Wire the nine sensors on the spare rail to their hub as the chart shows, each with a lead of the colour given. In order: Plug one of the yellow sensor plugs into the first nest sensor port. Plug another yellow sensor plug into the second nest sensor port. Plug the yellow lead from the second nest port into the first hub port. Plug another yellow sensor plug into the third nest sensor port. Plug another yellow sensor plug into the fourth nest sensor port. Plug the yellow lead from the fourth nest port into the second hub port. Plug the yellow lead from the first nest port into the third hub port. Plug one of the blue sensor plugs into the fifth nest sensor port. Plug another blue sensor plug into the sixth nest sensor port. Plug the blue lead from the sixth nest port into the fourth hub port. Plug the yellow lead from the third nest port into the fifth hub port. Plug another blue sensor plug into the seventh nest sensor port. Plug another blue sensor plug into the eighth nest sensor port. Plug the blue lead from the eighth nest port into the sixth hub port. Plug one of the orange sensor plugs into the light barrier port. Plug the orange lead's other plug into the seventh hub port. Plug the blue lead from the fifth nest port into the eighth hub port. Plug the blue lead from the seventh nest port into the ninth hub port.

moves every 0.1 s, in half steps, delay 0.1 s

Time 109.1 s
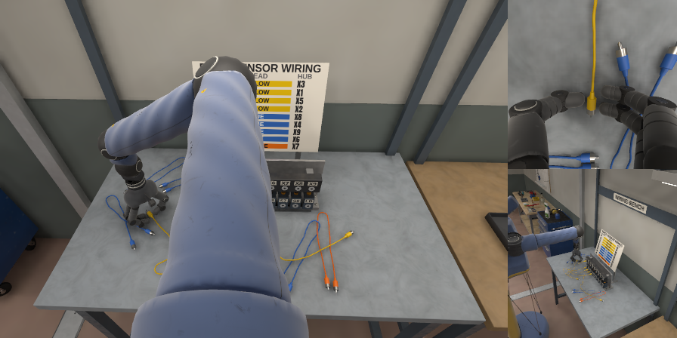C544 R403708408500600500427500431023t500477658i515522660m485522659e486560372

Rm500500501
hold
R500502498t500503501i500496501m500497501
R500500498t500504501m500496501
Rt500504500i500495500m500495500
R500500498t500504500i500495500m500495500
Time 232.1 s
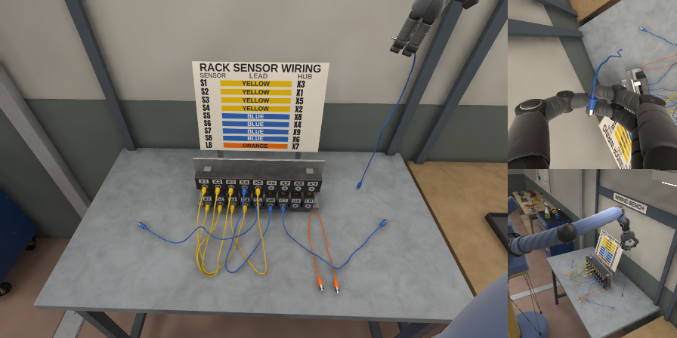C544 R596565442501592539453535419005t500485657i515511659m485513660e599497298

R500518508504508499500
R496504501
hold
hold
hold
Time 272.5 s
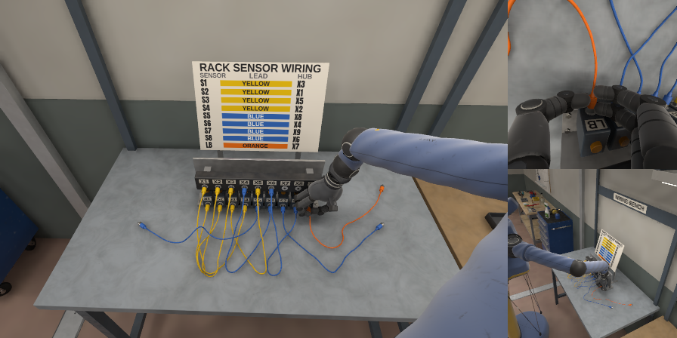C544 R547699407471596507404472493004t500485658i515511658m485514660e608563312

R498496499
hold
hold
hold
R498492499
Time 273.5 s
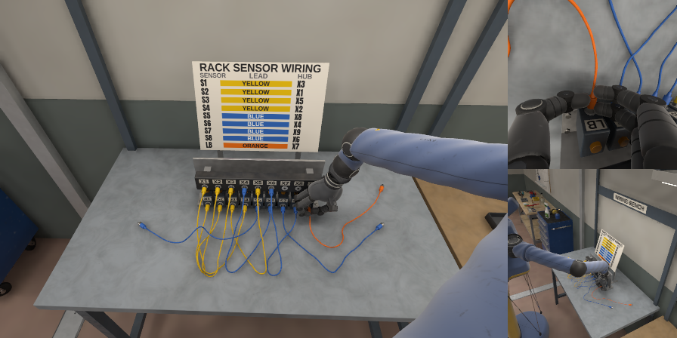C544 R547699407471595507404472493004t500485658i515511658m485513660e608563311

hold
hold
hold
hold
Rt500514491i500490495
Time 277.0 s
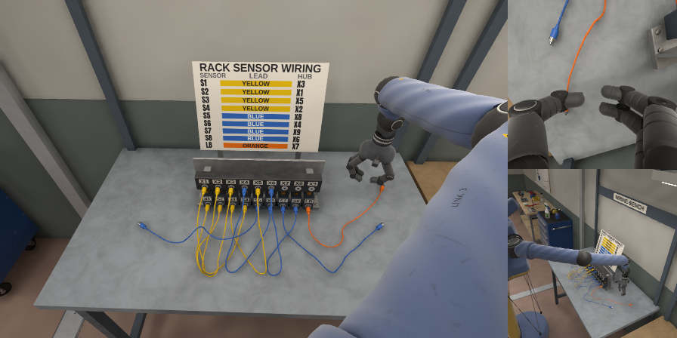C544 R602682433498600499411499546023t500476659i515522660m485522660e594557329

hold
R498496499
hold
B502495500
B504486499
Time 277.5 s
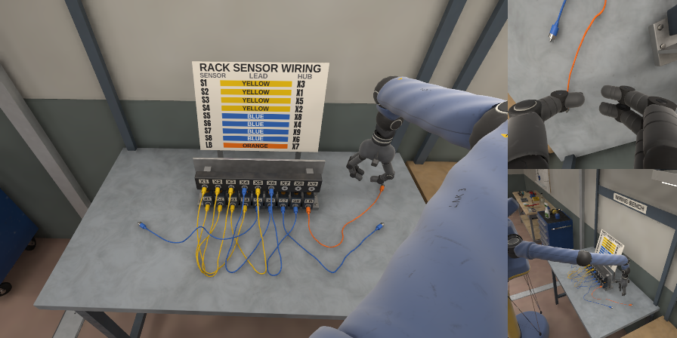C544 R602682433500600500411500546023t500476659i515522660m485522660e593557330

B507478499
B509471499
B511466499
B511464500
B511465500
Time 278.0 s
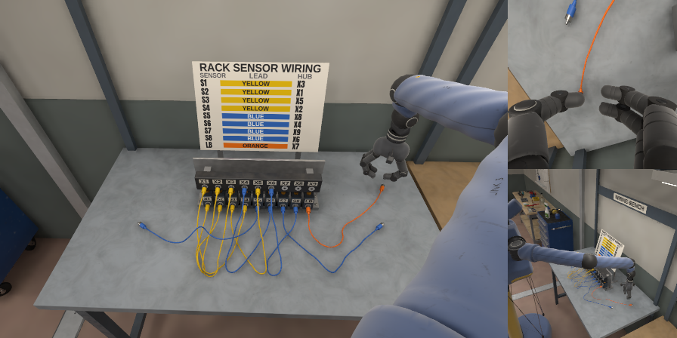C544 R617683438500600500411500547023t500476659i515522660m485522660e606558334

B509470499
B507477499
B505486500
R495492495500500500500
hold
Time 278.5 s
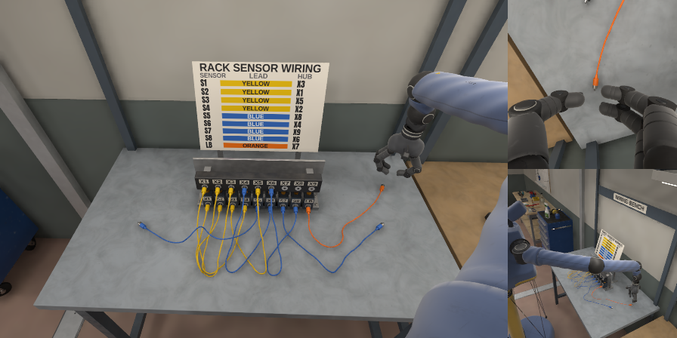C544 R629682441500600500412500547023t500476659i515522660m485522660e620557338

hold
hold
hold
hold
R498498499
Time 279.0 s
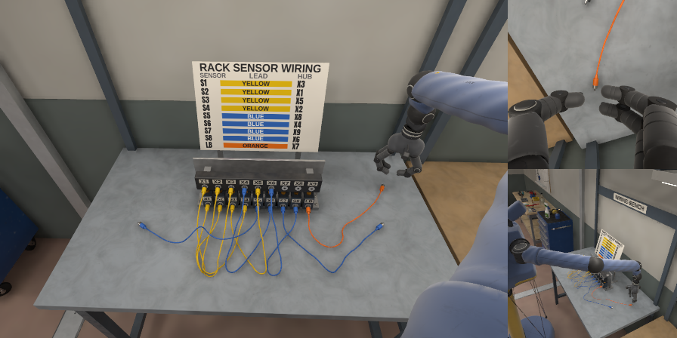C544 R629682441500600500412500547023t500476659i515522660m485522660e620557338

hold
hold
hold
R499506504
R501520512500502500500
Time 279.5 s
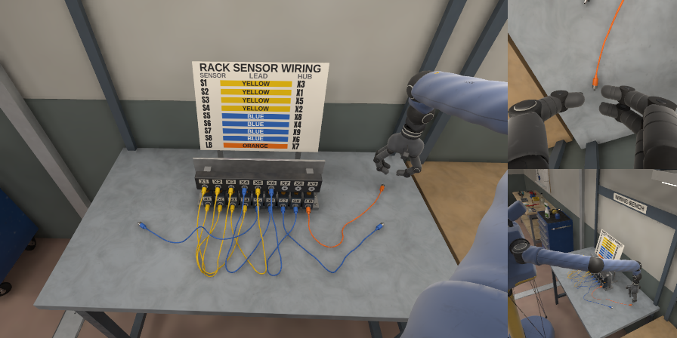C544 R629682442500600500412500547023t500476659i515522660m485522660e620557338

R503532520500506500500
R504536524502506500500
R501530520501504498500
R501520514501504498500
R499508504
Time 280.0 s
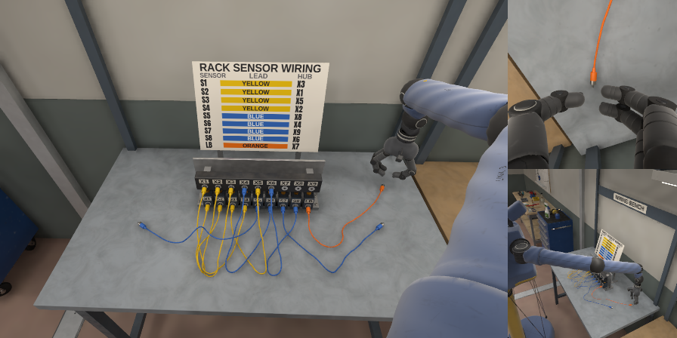C544 R630691448500600500413500550023t500476659i515522660m485522660e613564345

R500500498
hold
hold
R493508487
R486522477
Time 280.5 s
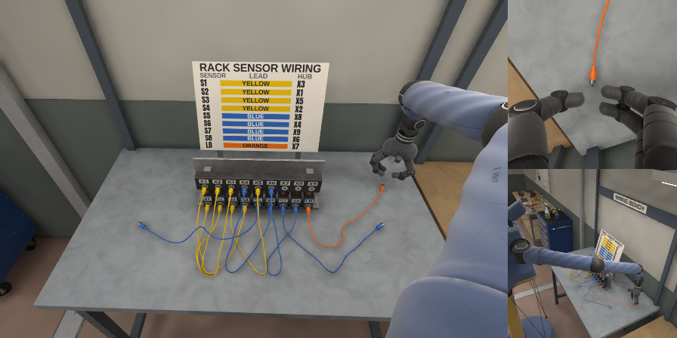C544 R630693448500600500414500551023t500476659i515522660m485522660e612566346

R481536466500498500500
R479544464
R483544471
R490536484
R494528493
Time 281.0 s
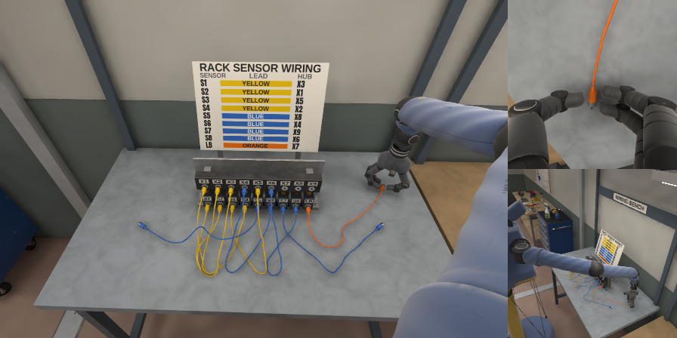C544 R626704441500600500413500550023t500476659i515522660m485522660e617569341

R497522497
R499510496
hold
hold
hold
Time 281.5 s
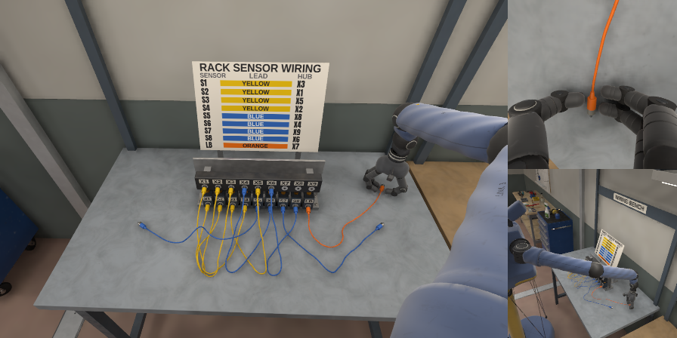C544 R626708441500600500413500550023t500476658i515522660m485522660e616573341

R497498497t500505500i500496500m500496500
R497496497i500495500
Rt500505500m500496500
R499498496t500503500i500495500m500496500
Rt500503500i500496500m500496500
Ri500496501m500496501
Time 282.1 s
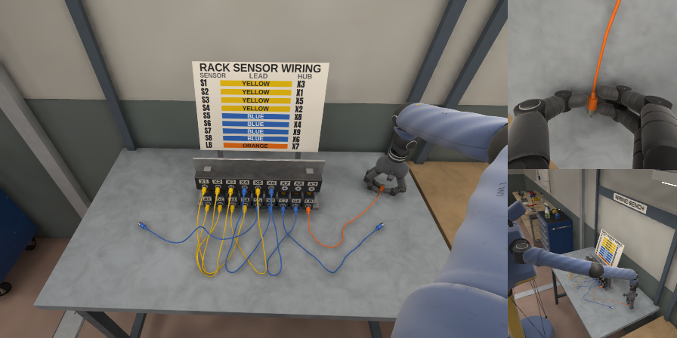C544 R626708441500600500413500550012t500482658i515517660m485517659e616573341

Rt500498500i500496500m500501500
Rt500498500i500495500m500501500
Ri500495500
Ri500495500
Rt500503499i500499499m500498500
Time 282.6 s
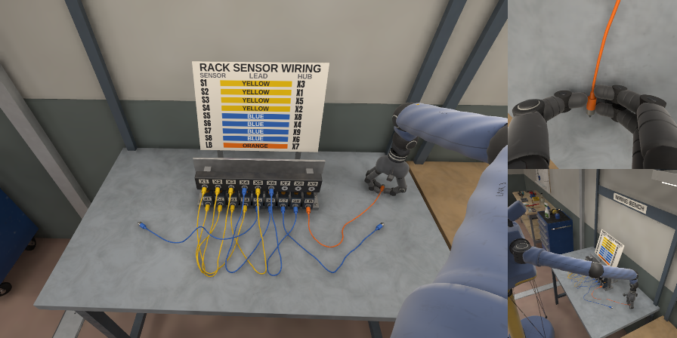C544 R626708441500600500413500550010t500481658i515511660m485516660e616573341

Rt500509496i500495497m500494498
Rt500515492i500491494m500489495
Rt500515492i500489494m500488494
hold
R497488497e488498511
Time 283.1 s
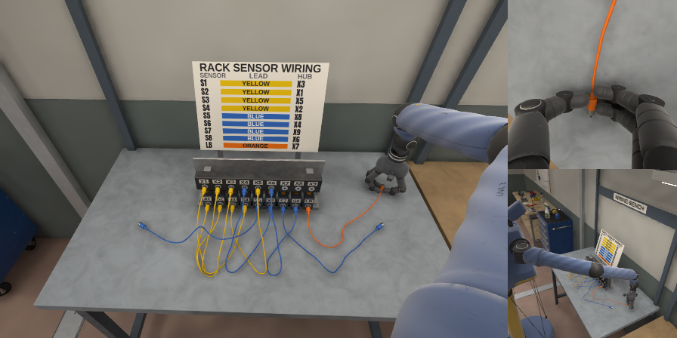C544 R626708441500600500413500550006t500484657i515510659m485515659e616573341

R497470497
R497442497i500488494
R496422493
R481412480500496500500
R462412454498490500500
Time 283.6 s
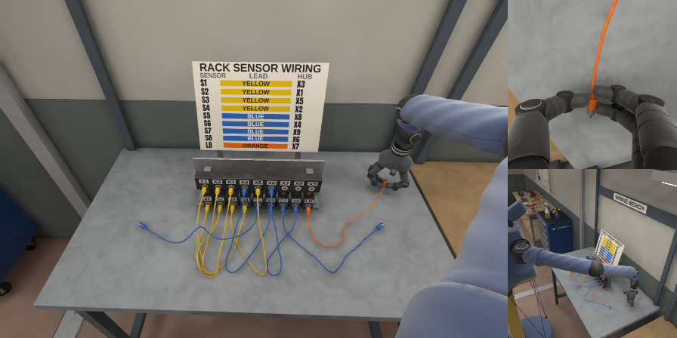C544 R626698440500600501413500550005t500484658i515510660m485515659e619566339

R442418432498486500500e545450448
R429426414498482500500e547456441
R421432406498480500500e545464439
R419432405497480503500e539470441
R421436404497480503500e534478446
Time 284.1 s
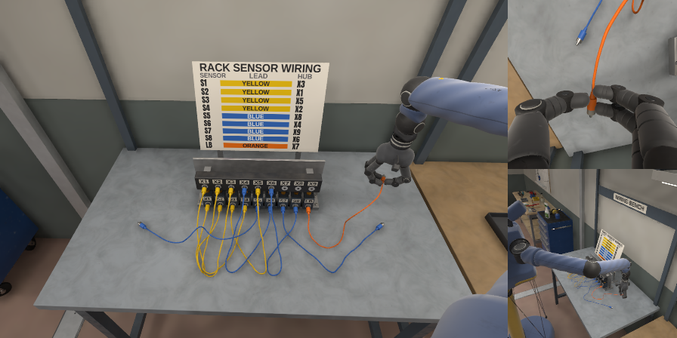C544 R611677423501600502407500538005t500484658i515510660m485515659e633552322

R421432406496480501500
R417434407498480500500
R412444404496478501500
R404450411496478501500e511488477
R394466419496480501500e500486498
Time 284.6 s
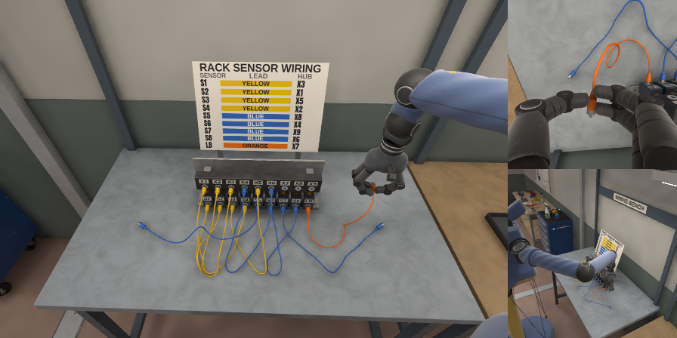C544 R590661397501600502402501520005t500484658i515510660m485514659e642546306

R381486428496480501500e488490517
R374504440497480503500e477494539
R371522454495482505500e470504553
R370532466494484510500e464508562
R370542481494486516500e463522561
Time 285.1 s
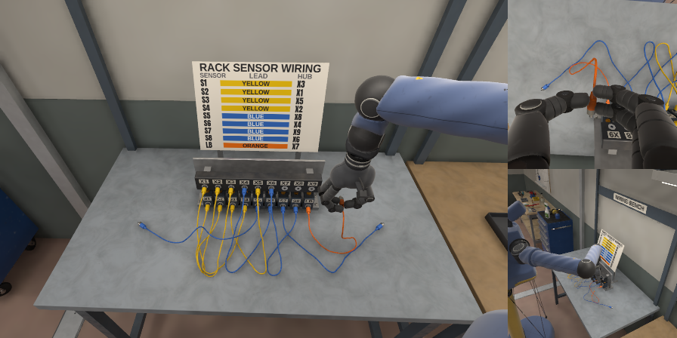C544 R559659380500600501400500502005t500484658i515510660m485514659e638543313

R371542503496488524500e466530556
R386542530497492530500e476538543
R408538562496498534500e481542531
R439536577498500532500e485542524
R466524579499500523500
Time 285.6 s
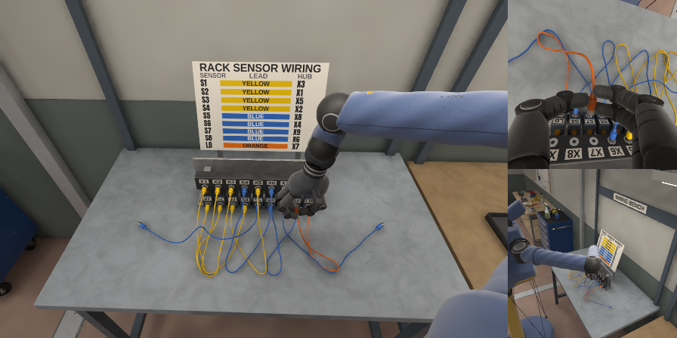C544 R529670384481598496402481494005t500484658i515510660m485514659e628550328

R482514570
R490516552
R496506534
R499500515t500513493i500489494m500489495
R499498502t500510495i500492496m500492497
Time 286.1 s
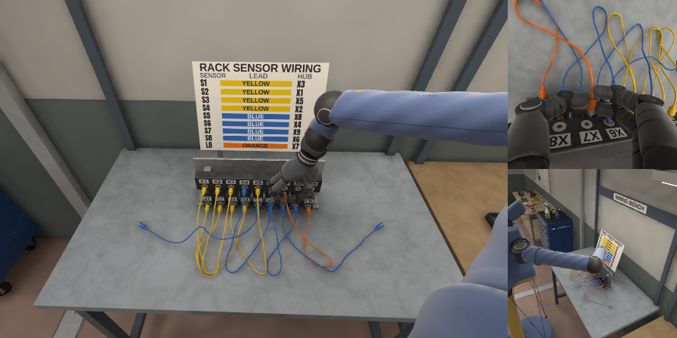C544 R524675401471596495405471494005t500484658i515510660m485514659e623554335

hold
Ri500491495m500491496
hold
R498496499500502502500
R498498500502506501500
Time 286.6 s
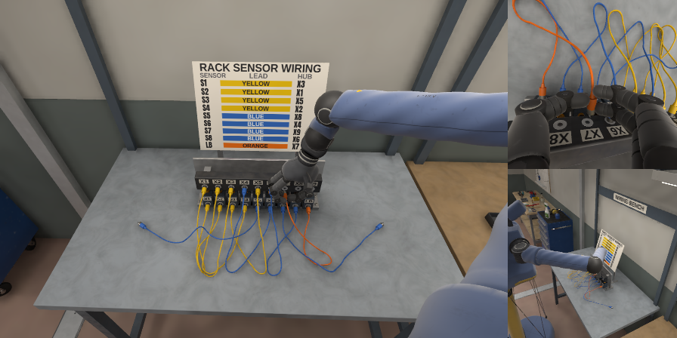C544 R524675401471596496405471494005t500484658i515510660m485514660e623555335

R499502504504512501500
R498502507504510499500
R500500508502506500500
R498498509
R498496509
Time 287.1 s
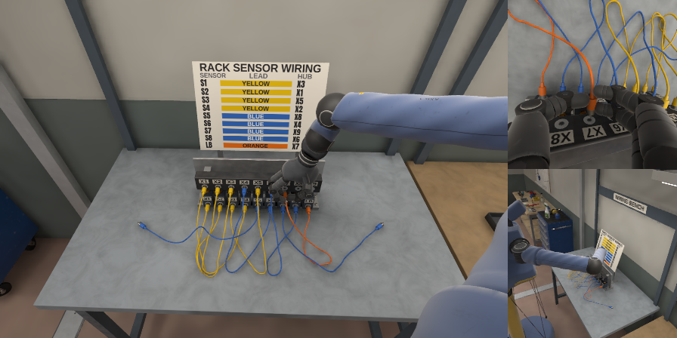C544 R524675403470595500405470500005t500484658i515510660m485514660e624556333

R498496507
R499496506
R500496508t500511494i500490495m500491496e493494506
R499496511t500513493i500489494m500489495
R497496513t500514492i500488493m500488494
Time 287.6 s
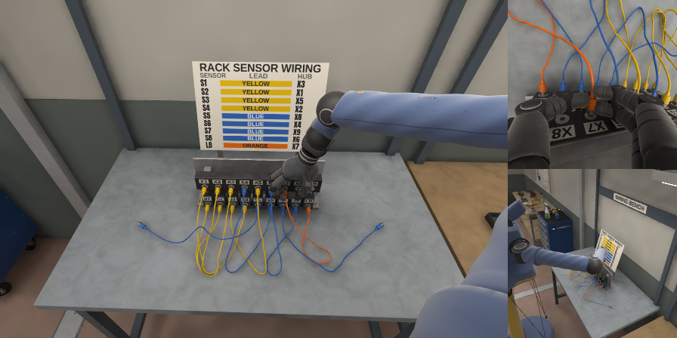C544 R524675405470595500405470500005t500484658i515510660m485514660e623555334

R499496513t500515492i500487493m500487494
R499496513
R499496513t500515491m500487493
R499496511
R498496499
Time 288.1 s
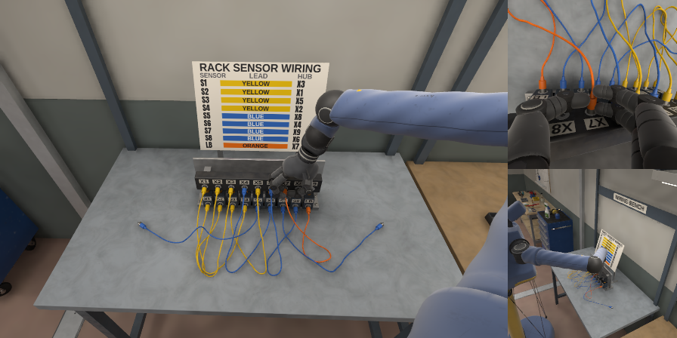C544 R524675407470595500405470500005t500485658i515510660m485514660e622555335

hold
hold
hold
hold
hold
R498496499
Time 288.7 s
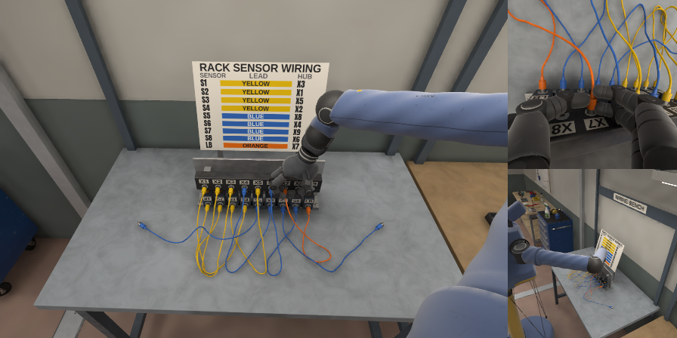C544 R524675407470595500405470500004t500485658i515510661m485514660e623555335

R497496497
hold
Rt500514492i500488493m500488494
Rt500511494i500490495m500490495
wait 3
R497498497t500509495i500492495m500492496
R497500497t500503497i500500497m500498497
Rt500495499i500509499m500505499
Rt500492500i500512500m500508500
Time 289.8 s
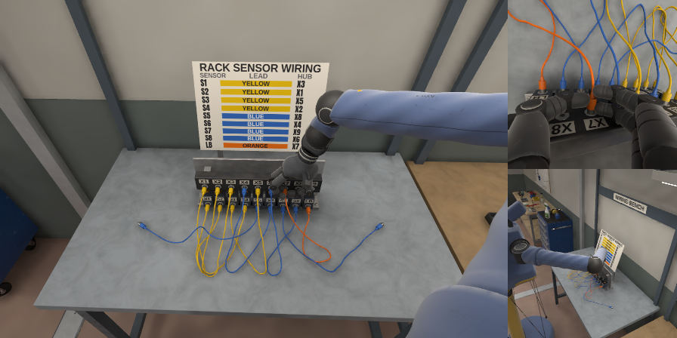C544 R524675407470595500405470500006t500484659i515510661m485514660e623555335

Rt500492501i500511501m500508501
Rt500495501m500505501
R500496498t500499500i500502500m500501500
R500492498
R504478491
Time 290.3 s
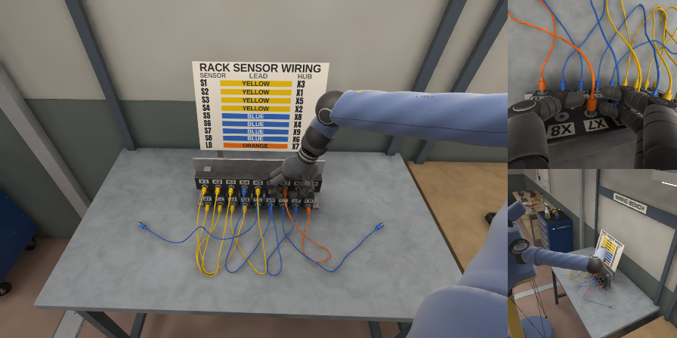C544 R524675407470595500405470500024t500476659i515523661m485523660e623555335

R505464478501500498500
R504452458500500492500
R499444438501498485500
R480446429500496482500e491458504
R456454429499492480500
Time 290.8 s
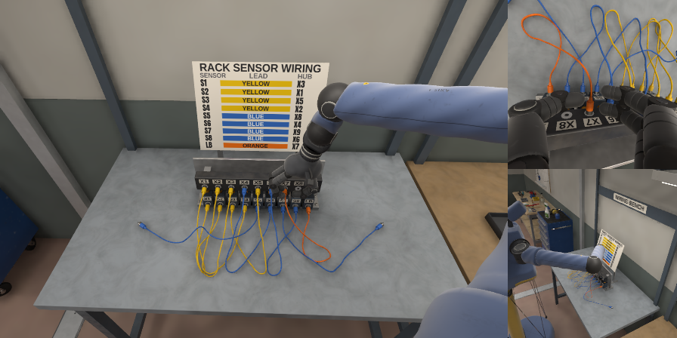C544 R525666399475597501403475499023t500476658i515523660m485522660e626551331

R419476448500484484500
R390496470499478488500e415484583
R375508486498476492500e399490591
R372512490499476494500e394496586
R374514490499474496500e394504578
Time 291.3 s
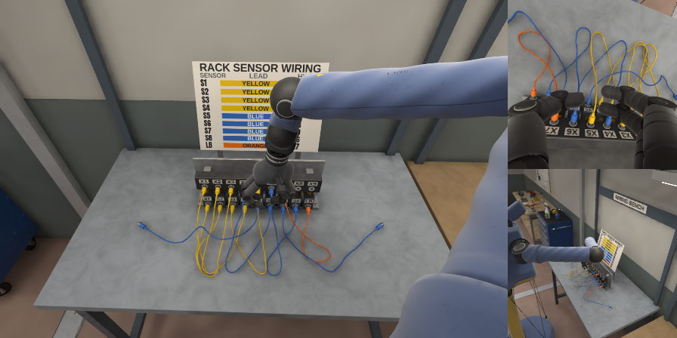C544 R504662387488599499402488485023t500476658i515523660m485522660e608543347

R376510490501474498500e392504572
R376510490501476498500e389506567
R374512492501476498500e383508562
R375518496501476498500e378512557
R374518500503476497500e376512549
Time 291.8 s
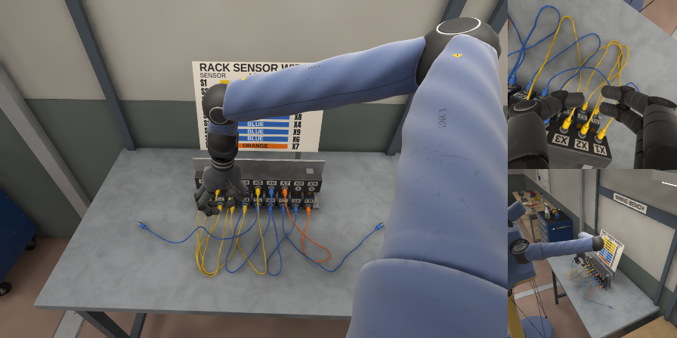C544 R471666385492600496408491463023t500476658i515523660m485522660e577543367

R377522504503476497500e374516541
R380528505503474497500e375520535
R379528511504474499500e373520529
R382534515504476499500e374524523
R384536521503476497500e374528515
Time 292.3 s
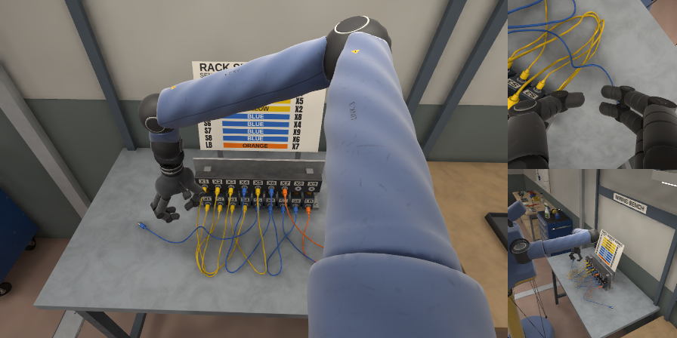C544 R439673387496600497419495442023t500476658i515523660m485522660e541546378

R384540524503476497500e374530508
R387546528504478499500e377534502
R393542533506478499500e380530497
R402544530504480499500e387534493
R413538530504482501500
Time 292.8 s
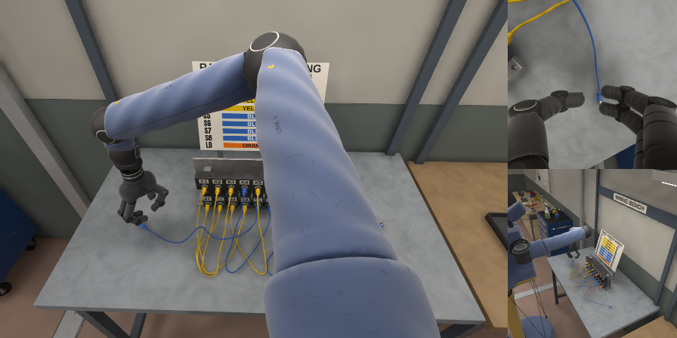C544 R408685394500600498433498426023t500476658i515523660m485522660e506554380

R435532522504486501500
R458524514504490501500
R480508509504496501500
hold
hold
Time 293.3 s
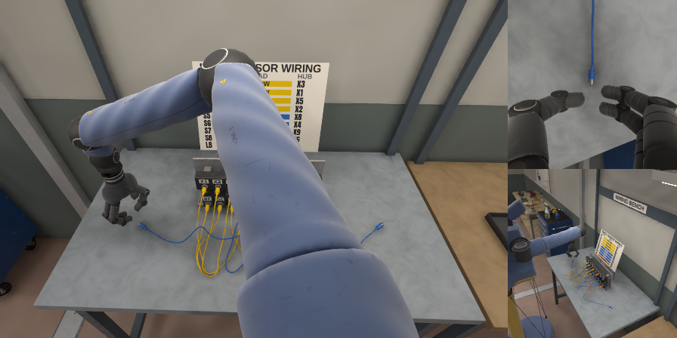C544 R393693400500600499442500418023t500476658i515523660m485522660e488559377

hold
hold
hold
hold
R501498498
hold
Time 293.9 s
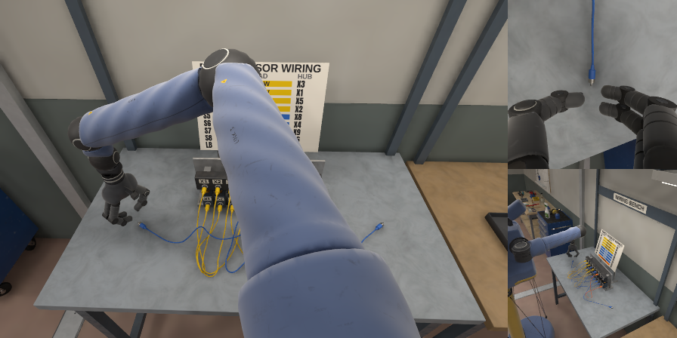C544 R393693400500600500442500419023t500476658i515523660m485522660e488559377

hold
hold
R509510494
R519524487
R530536478
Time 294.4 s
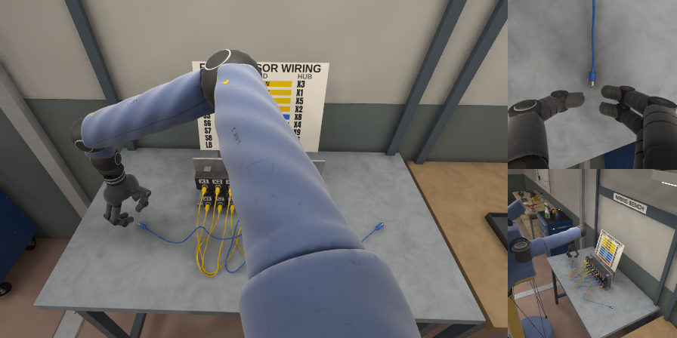C544 R394694399500600500442500419023t500476658i515523660m485522660e489560377

R535544475
R526544481
R514538490
R502530493
R499524496
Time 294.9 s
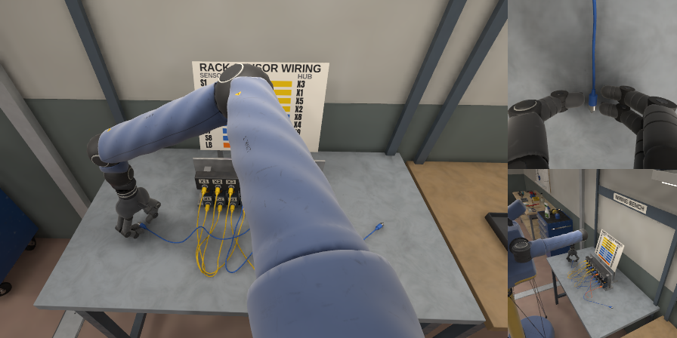C544 R401706395500600500442500419023t500476658i515523660m485522660e494567378

R498512499
hold
hold
R500498498t500505500i500496500m500496500
Ri500495500
Rt500505500m500495500
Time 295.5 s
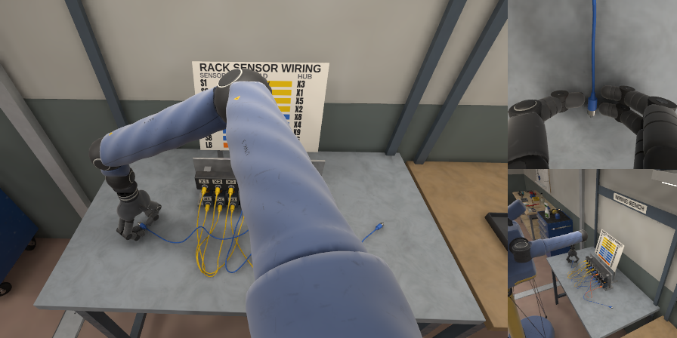C544 R401708395500600500442500419021t500477658i515522660m485521660e494569378

R500500498i500495500m500496500
Rt500502500i500495500m500496500
Rt500503500m500496500
Rt500498500i500496500m500501500
Ri500496500
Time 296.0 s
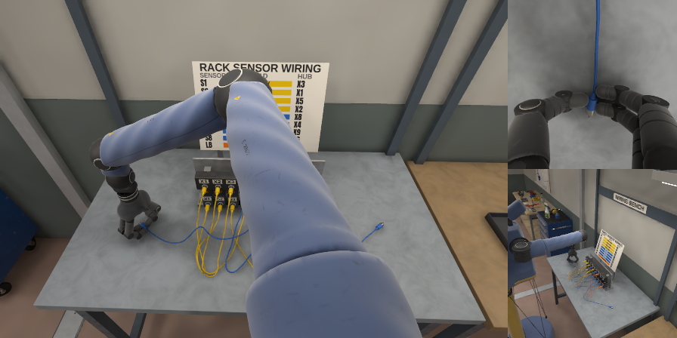C544 R401708395500600500442500419009t500483658i515514660m485515660e494569378

Ri500495500
hold
Ri500496501
Rt500504499i500499499m500498499
Rt500510496i500495497m500493497
